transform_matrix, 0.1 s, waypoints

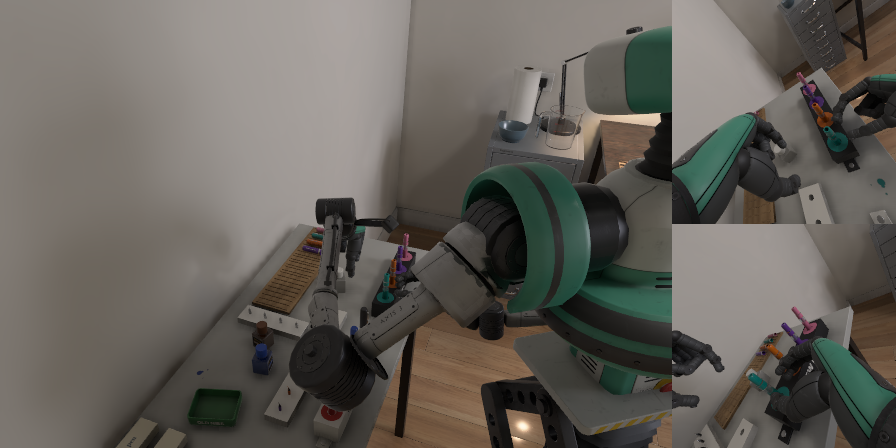R 401 208 74, 41 88 -22, 91 -42 -1, 24, tips 15 27 124, 24 66 125, 7 66 125, -10 42 57, -22 41 52. L 423 314 144, -1 -1 -100, -89 46 0, 26, tips 15 -18 124, 15 -76 125, 6 -44 74, -10 -40 66, -21 -39 60. Base. Camera -469 573 840, 82 -20 -54, -24 -97 0
right matrix: 0.102 0.906 0.411 0.401 0.197 -0.424 0.884 0.208 0.975 -0.009 -0.222 0.074; gripper: 0.024; thumb: 0.015 0.027 0.124; index: 0.024 0.066 0.125; middle: 0.007 0.066 0.125; ring: -0.010 0.042 0.057; little: -0.022 0.041 0.052
left matrix: -0.459 -0.889 -0.005 0.423 -0.889 0.459 -0.008 0.314 0.009 0.001 -1.000 0.144; gripper: 0.026; thumb: 0.015 -0.018 0.124; index: 0.015 -0.076 0.125; middle: 0.006 -0.044 0.074; ring: -0.010 -0.040 0.066; little: -0.021 -0.039 0.060
base: 0.000 0.000 0.000

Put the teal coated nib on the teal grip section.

right matrix: 0.135 0.953 0.272 0.416 0.228 -0.297 0.927 0.131 0.964 -0.063 -0.257 0.085; gripper: 0.028; thumb: 0.015 0.025 0.124; index: 0.024 0.068 0.125; middle: 0.007 0.068 0.125; ring: -0.010 0.040 0.065; little: -0.021 0.040 0.058
left matrix: -0.030 -1.000 -0.003 0.392 -1.000 0.030 -0.004 0.351 0.004 0.003 -1.000 0.123; gripper: 0.008; thumb: 0.015 -0.030 0.124; index: 0.015 -0.064 0.126; little: -0.021 -0.040 0.058
